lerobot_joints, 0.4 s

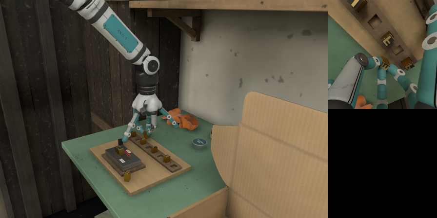R joints -20 65 70 0 45 -87, 674 221 49, 0 0 -100, -30 96 0, 10, tips 0 -13 145, 107 -35 135, 10 14 147, -7 7 144, -107 -35 134. Torso joints 781. Camera 493 -635 478, 25 90 -36, 96 -27 2
{"j1.pos": -19.8, "j2.pos": 65.2, "j3.pos": 69.9, "j4.pos": -0.2, "j5.pos": 44.8, "j6.pos": -87.3, "grip.pos": 7, "thumb_x.pos": 0.0, "thumb_y.pos": -12.8, "thumb_z.pos": 145.4, "index_x.pos": 106.7, "index_y.pos": -34.6, "index_z.pos": 134.6, "middle_x.pos": 9.7, "middle_y.pos": 13.9, "middle_z.pos": 147.0, "ring_x.pos": -6.8, "ring_y.pos": 7.3, "ring_z.pos": 144.0, "little_x.pos": -107.1, "little_y.pos": -34.8, "little_z.pos": 134.0, "t1.pos": 781.3}

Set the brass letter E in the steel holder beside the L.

{"j1.pos": -19.0, "j2.pos": 58.9, "j3.pos": 75.2, "j4.pos": 0.5, "j5.pos": 45.9, "j6.pos": -81.7, "grip.pos": 0, "thumb_x.pos": 0.0, "thumb_y.pos": -0.9, "thumb_z.pos": 138.4, "index_x.pos": 97.3, "index_y.pos": -31.6, "index_z.pos": 141.2, "middle_x.pos": 0.8, "middle_y.pos": 0.0, "middle_z.pos": 137.1, "ring_x.pos": -1.0, "ring_y.pos": 3.7, "ring_z.pos": 140.5, "little_x.pos": -98.0, "little_y.pos": -31.8, "little_z.pos": 140.8, "t1.pos": 781.3}
